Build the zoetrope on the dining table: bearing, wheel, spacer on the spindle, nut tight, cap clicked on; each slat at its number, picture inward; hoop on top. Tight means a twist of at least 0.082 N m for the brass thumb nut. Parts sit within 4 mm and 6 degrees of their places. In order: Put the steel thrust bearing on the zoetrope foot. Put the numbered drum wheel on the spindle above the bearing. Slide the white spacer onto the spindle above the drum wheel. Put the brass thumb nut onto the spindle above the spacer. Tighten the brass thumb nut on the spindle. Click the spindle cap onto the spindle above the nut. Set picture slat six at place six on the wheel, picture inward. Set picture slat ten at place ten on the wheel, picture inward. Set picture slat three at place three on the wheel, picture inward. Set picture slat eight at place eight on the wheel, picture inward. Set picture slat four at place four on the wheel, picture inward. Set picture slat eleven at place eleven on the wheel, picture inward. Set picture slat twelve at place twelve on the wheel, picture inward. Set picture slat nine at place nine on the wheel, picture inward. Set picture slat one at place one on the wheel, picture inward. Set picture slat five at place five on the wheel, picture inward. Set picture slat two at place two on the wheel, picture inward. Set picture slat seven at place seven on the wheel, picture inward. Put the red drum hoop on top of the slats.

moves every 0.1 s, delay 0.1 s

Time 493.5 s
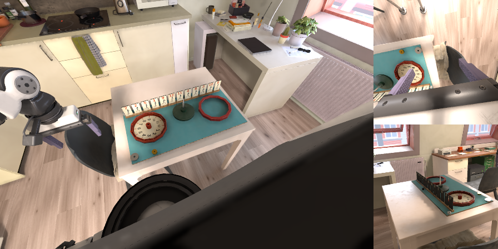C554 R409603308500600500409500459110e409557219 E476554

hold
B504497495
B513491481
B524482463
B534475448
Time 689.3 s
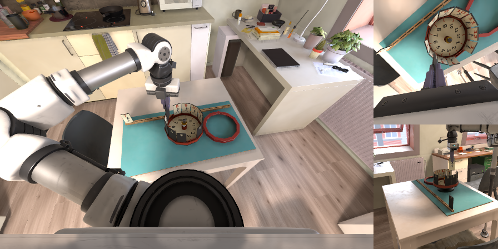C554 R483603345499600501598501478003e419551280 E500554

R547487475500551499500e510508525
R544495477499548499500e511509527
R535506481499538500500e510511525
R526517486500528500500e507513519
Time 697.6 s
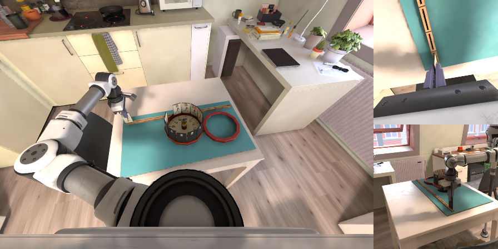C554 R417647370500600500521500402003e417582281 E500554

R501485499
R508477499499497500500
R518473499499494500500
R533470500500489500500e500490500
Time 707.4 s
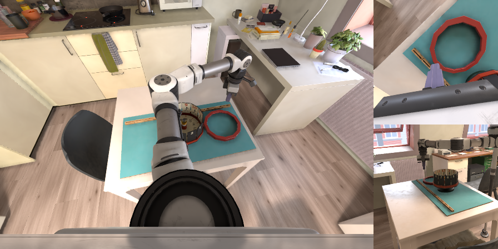C554 R557631387500600500477500403000e483573337 E500554

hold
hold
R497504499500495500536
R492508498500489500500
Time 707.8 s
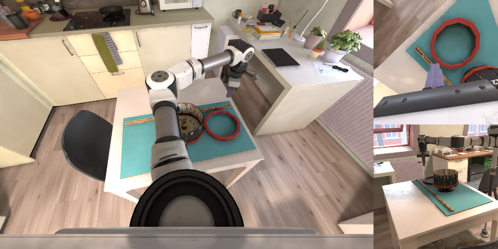C554 R556626387500600500477500403000e482571337 E500554

R486515497500482500500
R482522496500475500500
R479525496500471500500
R478524496500469500500
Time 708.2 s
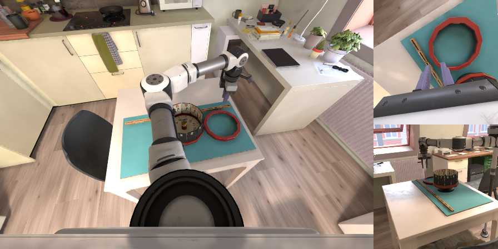C554 R551632386500600500502500400032e477574335 E500554

R478525495500469500500
R478525495500470500500
R478525495500470500500
R480524496500472500500
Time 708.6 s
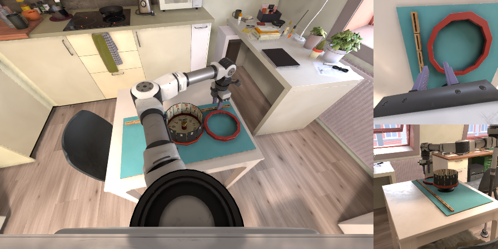C554 R542642384500600500546500411036e468579333 E500554

R485523497500479500500
R491522498500487500500
R496522499500494500500
R498522500500498500500
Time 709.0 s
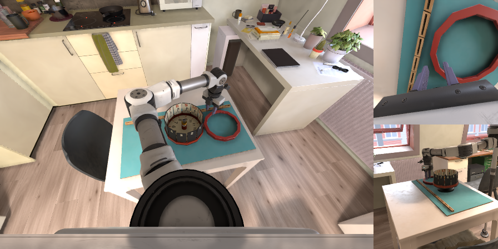C554 R535652382500600500571500430036e463584330 E500554

R500519500
R500516500
R500509500
R500503500
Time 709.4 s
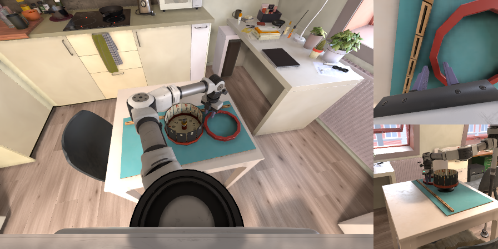C554 R535661382500600500573500431036e464588330 E500554

hold
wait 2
R500502500
R501504501
R501505501
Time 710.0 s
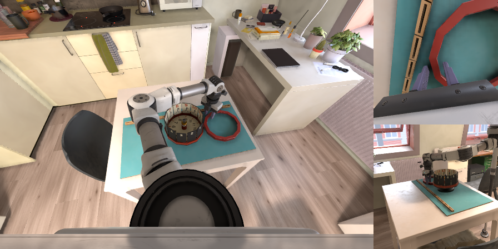C554 R535662382500600500573500431036e464588330 E500554

R501505501500500500464
hold
hold
hold
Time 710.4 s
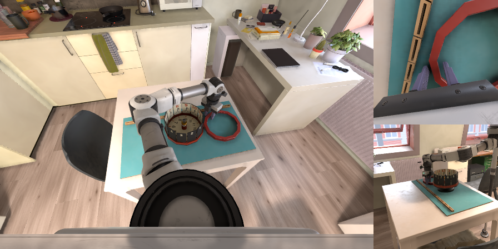C554 R535663383500600500573500431030e465589330 E500554

hold
hold
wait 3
R500495500
R500489500
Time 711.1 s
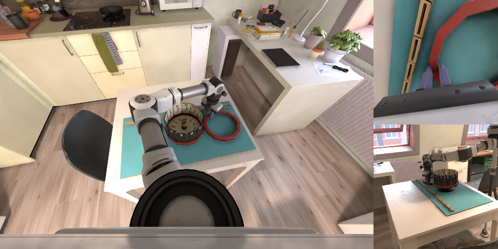C554 R535663383500600500573500431016e465589330 E500554

R500479500e498495500
R500468500e495489499
R500456500
R500446500
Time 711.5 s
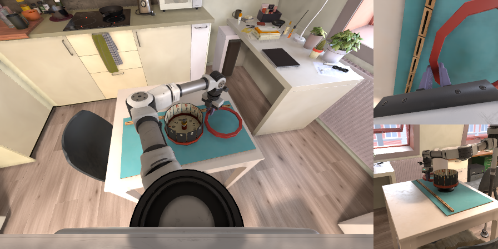C554 R535653383500600501572500431016e463586330 E500554

R499439500
R497438500
R492444498499499500500
R486454496
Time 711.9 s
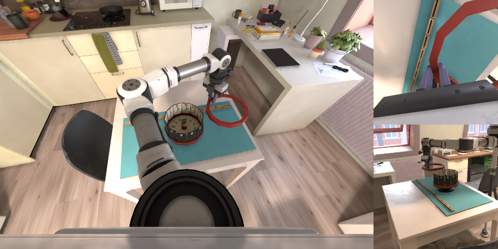C554 R534628383500600501572500431016e462573330 E500554

R478465494499498500500
R470474492500498499500
R461482490500497499500
R452488488499497500500
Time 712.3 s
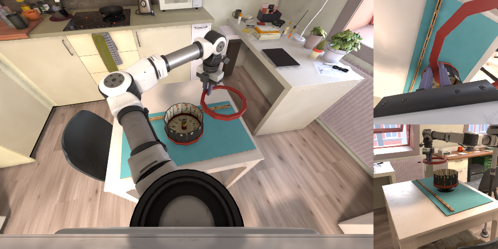C554 R524614380500600501574500433016e455565326 E500554

R444491485499496500500e460501469
R438494483500496500500
R438500484500496500500
R442507485499496500500
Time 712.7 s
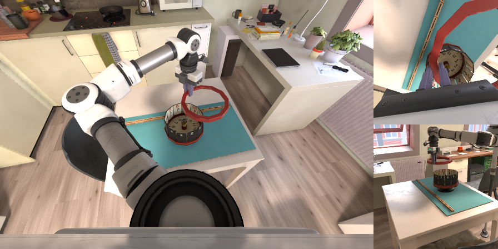C554 R499610373500600501578500437016e438565313 E500554

R453514487499497500500
R464519490499498500500
R477524494
R487526497500499500500
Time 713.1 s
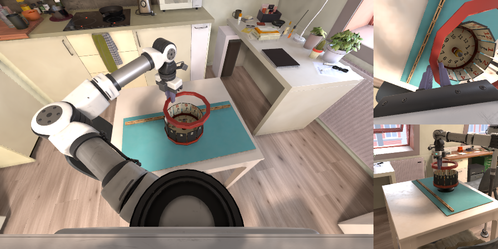C554 R481617368500600500580500440016e426568299 E500554

R494521498
R498513499
R500506499
R500502500
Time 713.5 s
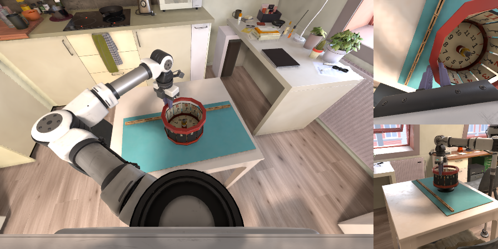C554 R478625368500600500581500441016e424572297 E500554

hold
hold
R501502500
R501505500
R500506500
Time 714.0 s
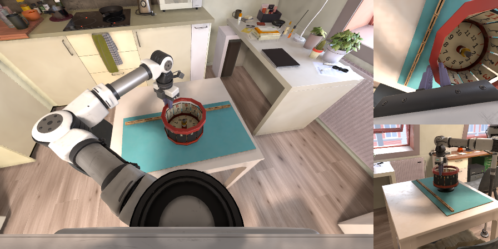C554 R478626368500600500581500441016e424573297 E500554

R500506500
R500506500500501499500
R501506500
R500506499
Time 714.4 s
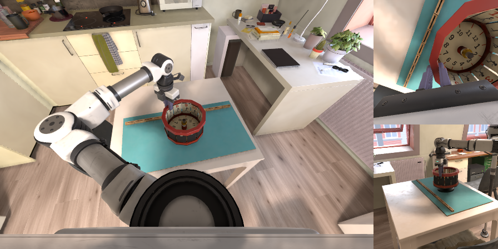C554 R478628368500600500580500440016e424574296 E500554

R500505500
R500503500
hold
hold
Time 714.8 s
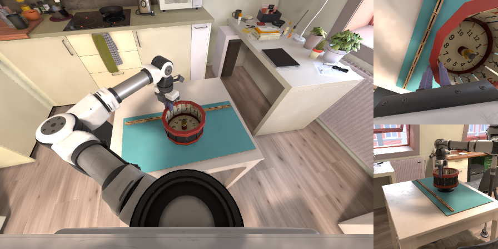C554 R478630368501600500580500440016e424575296 E500554

R500500500
hold
hold
hold
R500500500500500500511
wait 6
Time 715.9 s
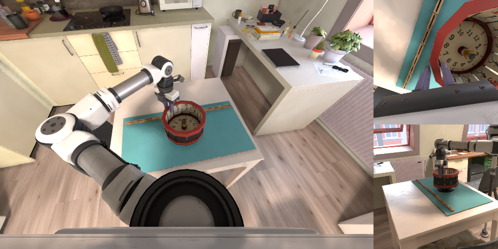C554 R478630368500600500580500440027e424575296 E500554

hold
R500498500
R500492500
R499483499
R497471498
R490463494500500500533
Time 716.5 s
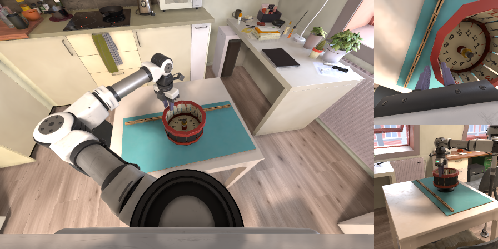C554 R478627368501600500580500440027e424573296 E500554

R478461487
R467466481
R462474477
R464482479
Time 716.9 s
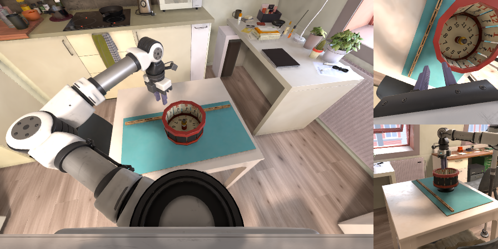C554 R470611363501600500580500440038e420566289 E500554

R474489485e492487475
R485494491e497483484
R494498496e500488494
hold
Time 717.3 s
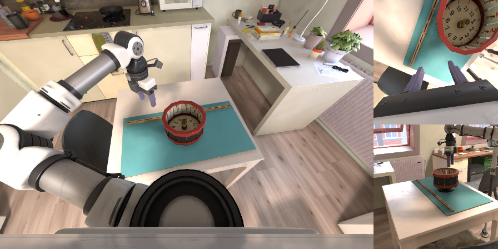C554 R459606356501600500580500440060e416560278 E500554

hold
R500500500
hold
hold
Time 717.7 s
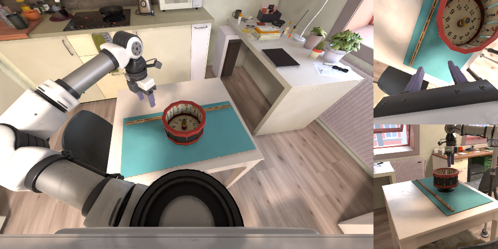C554 R458606356500600500580500440060e416560277 E500554

hold
hold
hold
hold
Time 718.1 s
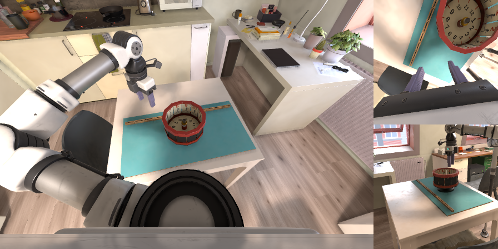C554 R458606356500600500580500440060e416560277 E500554

hold
hold
hold
hold
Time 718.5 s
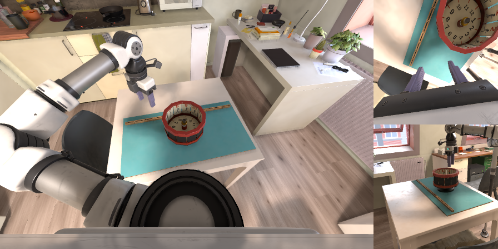C554 R458606356500600500580500440060e416560277 E500554

done
